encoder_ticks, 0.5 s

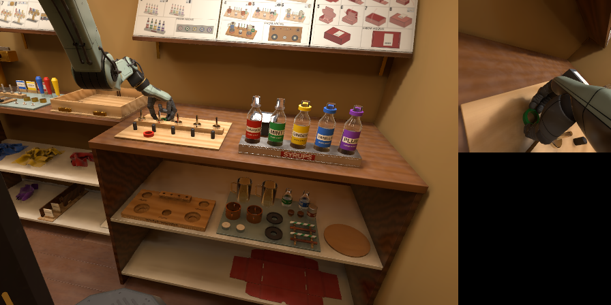R joints -50 25 63 -38 -80 79, 556 384 30, 3 -1 -100, 91 -42 3, 34, tips 20 28 148, 30 81 150, 8 82 150, -13 48 74. Torso joints 787. Base. Camera -76 -617 439, 66 60 -45, 69 -72 4
1477,2336,2769,1616,1140,2949,34,20,28,148,30,81,150,8,82,150,-13,48,74,787,0,0,2048

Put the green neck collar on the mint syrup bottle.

1480,2326,2835,1621,1098,2912,19,20,41,146,30,76,149,8,75,148,-13,50,68,787,0,0,2048
